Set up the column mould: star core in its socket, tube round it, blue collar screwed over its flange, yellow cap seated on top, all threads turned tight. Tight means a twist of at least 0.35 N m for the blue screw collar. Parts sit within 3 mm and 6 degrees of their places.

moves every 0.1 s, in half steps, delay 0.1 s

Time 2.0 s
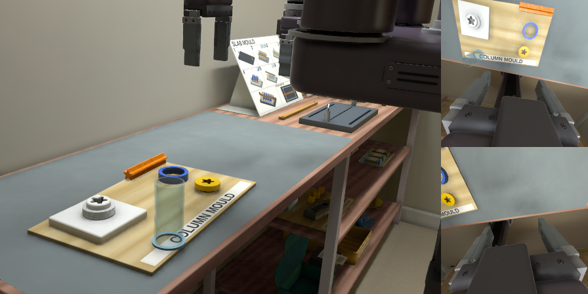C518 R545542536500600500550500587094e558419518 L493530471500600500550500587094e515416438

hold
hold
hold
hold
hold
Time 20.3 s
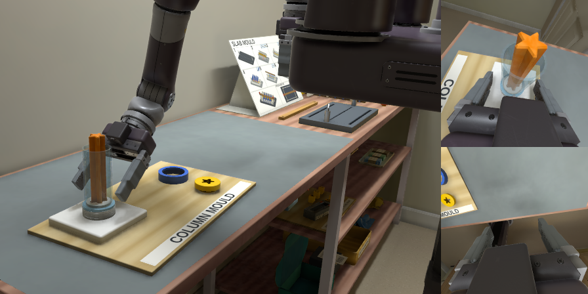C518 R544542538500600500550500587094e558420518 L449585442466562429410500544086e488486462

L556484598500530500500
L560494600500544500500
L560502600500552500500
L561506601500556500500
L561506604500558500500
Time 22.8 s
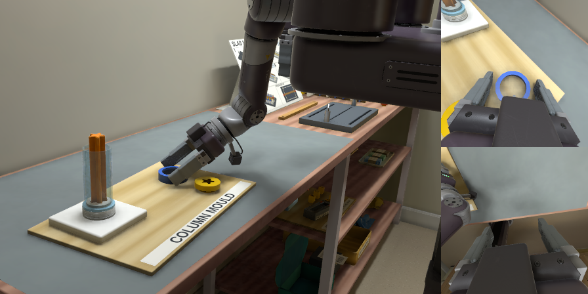C518 R545542538500600500550500587094e558420518 L473596495424562478472501596074e523498478

L500498497500500500490
L500484497500500500490
L499456496500498500490
L492438483500492500500
L482434465500484500500
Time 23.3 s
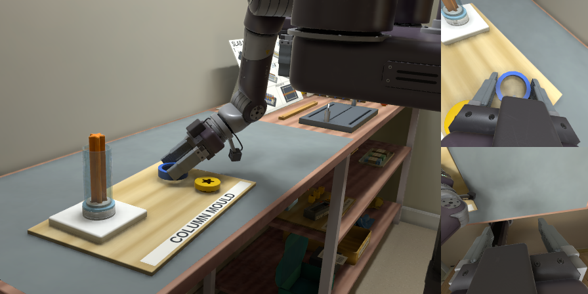C518 R544543538500600500550500587094e558420518 L473593494425562478472501596067e523494478

L471432445500476500500
L462426426500468500500
L458426413499466501500
L457428409499466501500
L460428406499466501500
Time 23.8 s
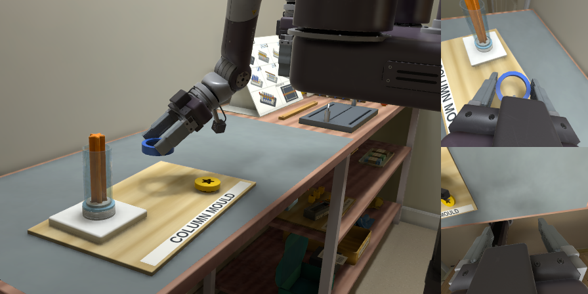C518 R544543538500600500550500587094e558420518 L465574480431562462452500588067e514475475

L460428406499466501500
L461430405499464501500
L460434404499464501500
L460442401497466500500
L459454399497466500500
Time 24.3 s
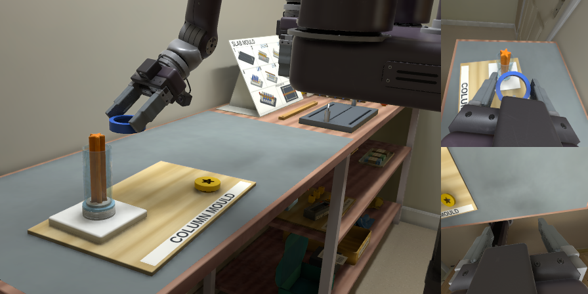C518 R544542538500600500550500587094e558420518 L454556456446562444428500569067e501457464

L465476412499470501500
L475504438499480501500
L487516466500490500500
L495508486500496500500
L500500494
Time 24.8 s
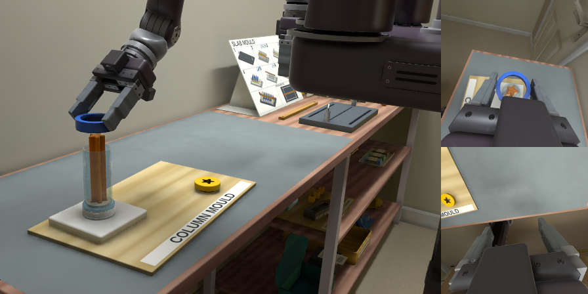C518 R544542537500600500550500587094e558420518 L446553438459562433415501552067e490454455

hold
hold
L501518499509500495500
L501538499517500489500
L500546497522500488500
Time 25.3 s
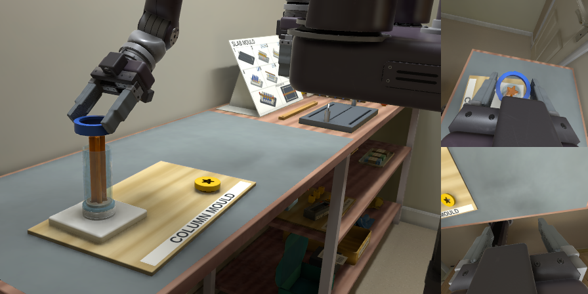C518 R545542538500600500550500587094e558420518 L446554437460564434414501552067e489455455

L500544497520500489500
L502532496513500493500
L500518494
L501508499
L504504502
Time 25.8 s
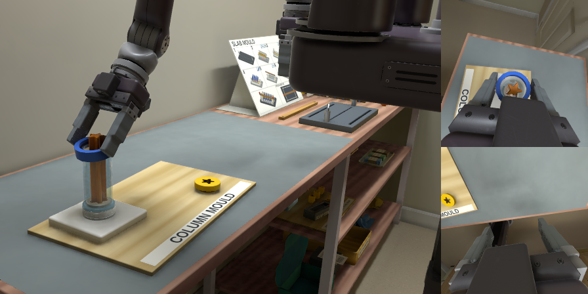C518 R544542538500600500550500587094e558420518 L446564437466574443414500552067e486457452

L505500506
L507500507
L506504503493500504500
L501506499488500508500
L500506497
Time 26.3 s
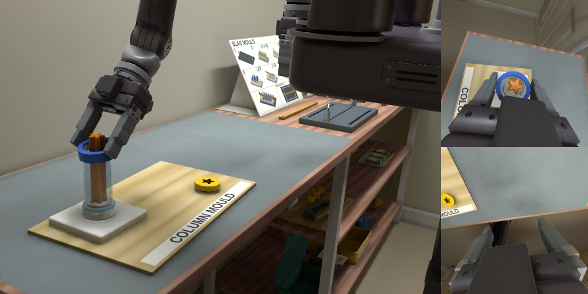C518 R544542538500600500550500587094e558420518 L447566438465573441414501552067e486459454

L500502497497502503500
hold
L501498499500500500500
hold
hold
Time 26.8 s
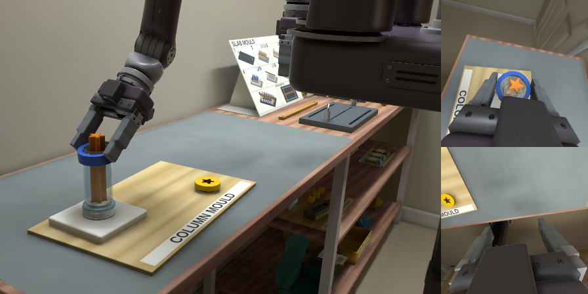C518 R544542538500600500550500587094e558420518 L447566438463570439415500552067e487462456

L500518494490494507500
L500536492481486509500
L503550492486468508500
L506554495494450503500
L509556495500442500500
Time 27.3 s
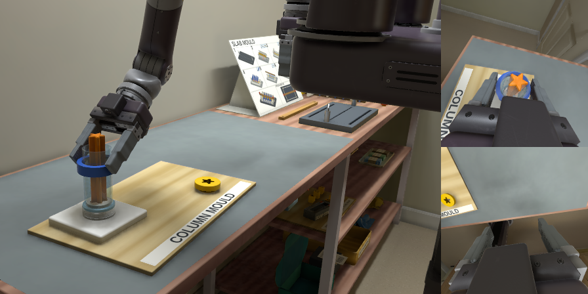C518 R544542538500600500550500587094e558420518 L447573438468562428409501541067e485474459

L509554495503442500500
L507548496503456500500
L506540497500474500500
L503530497500488500500
L503524497
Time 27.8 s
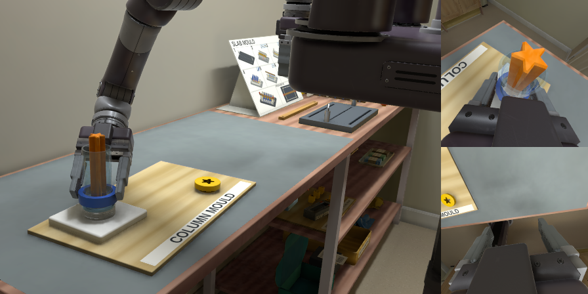C518 R544542537500600500550500587094e559420518 L448587437502561421400501498067e479496455

hold
L502506496500502500500
hold
hold
hold
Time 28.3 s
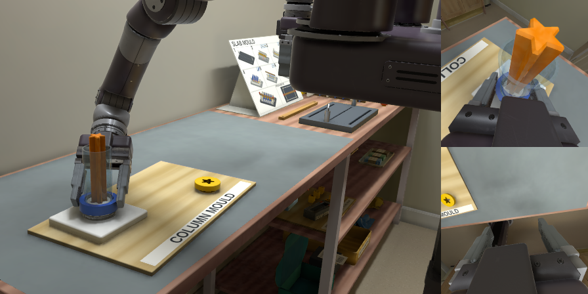C518 R545542538500600500550500587094e558420518 L449590437503561421400500497067e479500455

L502508496
L500514497501508499500
L497516497501526499500
L494516497501546499500
L490516498503568500500
L489514500501584499500
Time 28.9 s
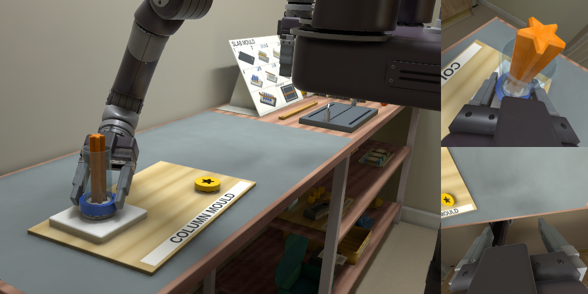C518 R545542538500600500550500587094e558420519 L448590437489561421401500514067e482497457

L486514502502594496500
L487512504500596494500
L490512507499598493500
L491512508497596494500
L494512508496596493500
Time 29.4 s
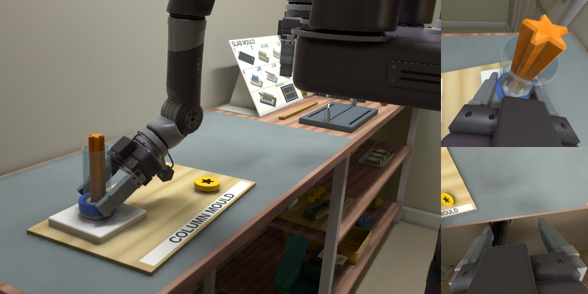C518 R545542537500600500550500587094e558420518 L445590439432560457446498584067e489487457

L497514508495596494500e465506412
L500514508495596494500
L503514509493596495500
L505514509494598497500
L508514509496598498500
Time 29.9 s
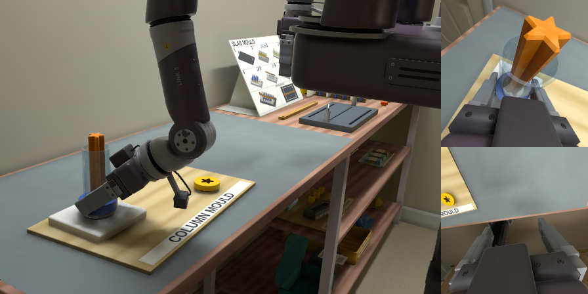C518 R545542537500600500550500587094e558420519 L445590443425561526532498595067e479487432

L511514509494596500500
L514512506496598501500
L515512505496598501500
L515512502494598503500
L517512501496596504500
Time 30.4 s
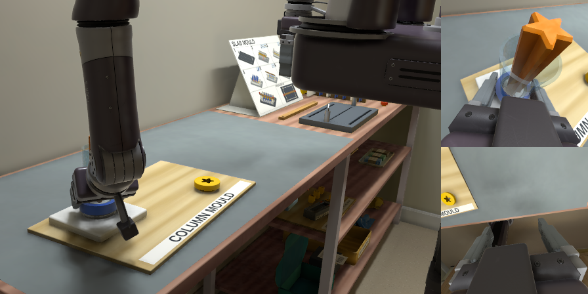C518 R545542537500600500550500587094e558420519 L447590446475560576594498533067e467487402

L517512498497594506500
L517512495497594506500
L516512494498590507500
L512512492498574507500
L510512493498556507500
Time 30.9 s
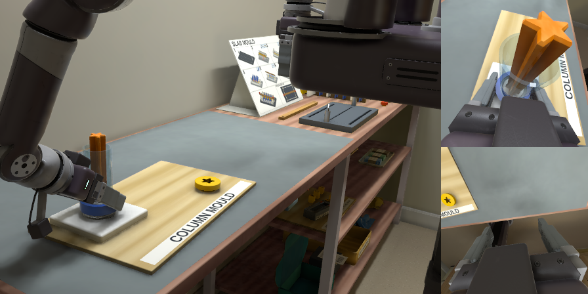C518 R544542538500600500550500587094e558420519 L450590445543560568585498448067e461496405

L509506495500534506500
L507498496501516504500
hold
hold
hold
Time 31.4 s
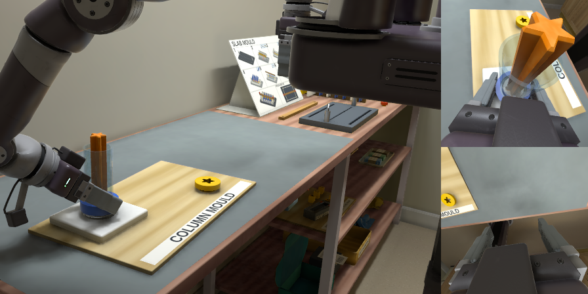C518 R544542537500600500550500587094e558420519 L451590444559561553568499426067e461501409

hold
L503498497500500500518
hold
hold
L504498499500502503500
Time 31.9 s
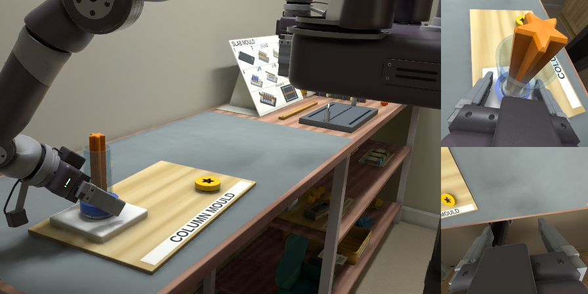C518 R544542537500600500550500587094e558420519 L451590444559561554568499427085e461501409

L503498500500498503500
L500498503500480500500
L498500504500456500500
L494498505500430500500
L491496505500412500500
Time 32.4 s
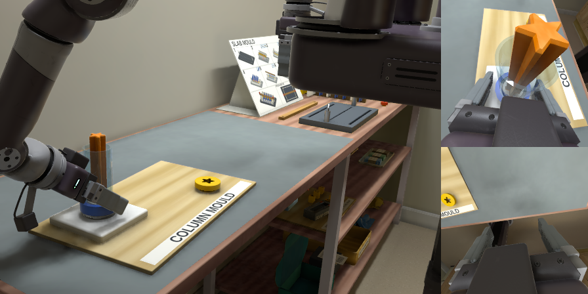C518 R544542538500600500550500587094e558420519 L451590445545561565582500443085e460497407

L490496504501398499500
L489498502501392499500
L487500498500388500500
L487500495500388500500
L489500491499388499500
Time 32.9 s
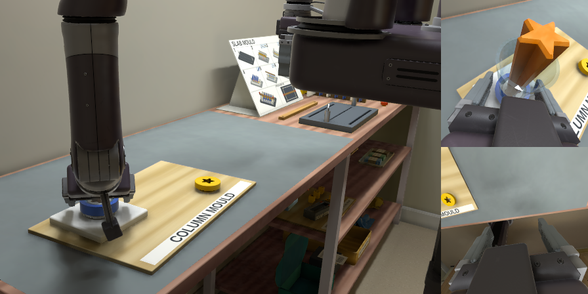C518 R544542537500600500550500587094e558420519 L447590446473561574594499535085e466486401

L490500490497388500500
L491500487497390503500
L494498484497392503500
L496494484498390504500
L499492487500388506500
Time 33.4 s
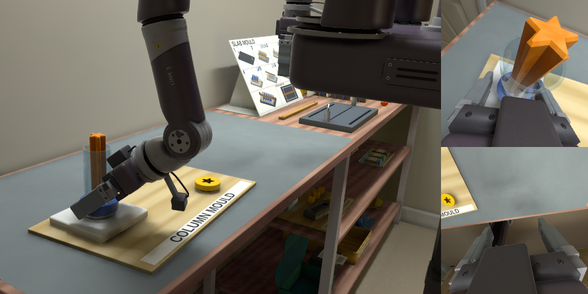C518 R544542538500600500550500587094e558420519 L444591442424563516521500598085e479486433

L503494489501386504500
L509496492501386501500
L510498493503386500500
L510500496503388500500
L513502496501392499500
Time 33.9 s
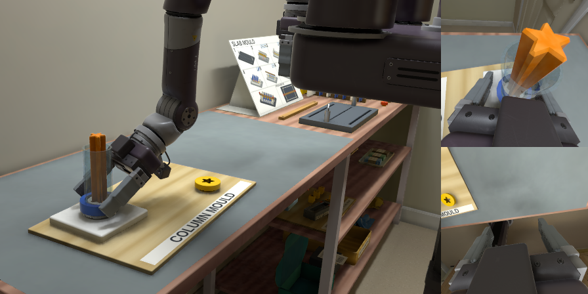C518 R545542538500600500550500587094e558420519 L446590438447561442426500567085e489486458

L514502498501398499500
L513500499501418499500
L510498499501440499500
L507498499500466500500
hold
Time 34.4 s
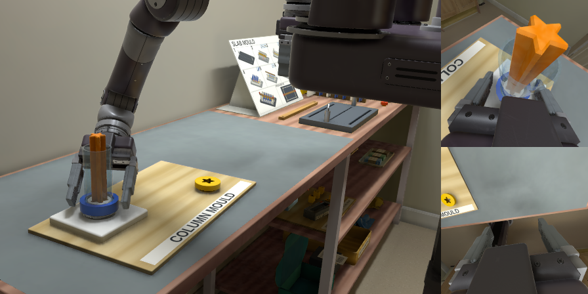C518 R544542538500600500550500587094e558420519 L449590438501562421400501499085e480499456

hold
L501498499500500500460
L501498499500500500460
L500498497500500500460
L500498497500500500490
